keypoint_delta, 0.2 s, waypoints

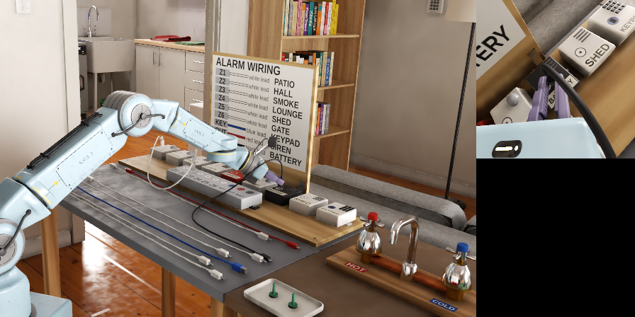R 137 487 1475, 86 50 11, 13 0 -99, 11. Base. Camera 1344, 1 28 96, 100 -4 0

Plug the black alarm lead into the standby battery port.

R497500517501500490498500511 B500500500
